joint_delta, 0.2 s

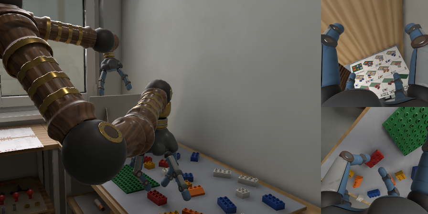R joints 77 53 -104 124 52 -101 45, 499 -287 68, 0 0 -100, 100 6 0, 39, tips 0 -29 179, 146 0 157, 0 29 178, -146 0 157. L joints -5 81 85 78 -70 -104 132, 726 555 255, 10 -23 -97, 92 38 0, 195, tips 0 110 179, 110 0 179, 0 -110 179, -110 0 179. Torso joints 364. Base. Camera 33 -1056 469, 52 84 -18, 85 -52 2

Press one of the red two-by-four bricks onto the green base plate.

R500500499499499502499501t500500500i500500500m500500500r500500500 L499498500501502501500500 T501 B500500500
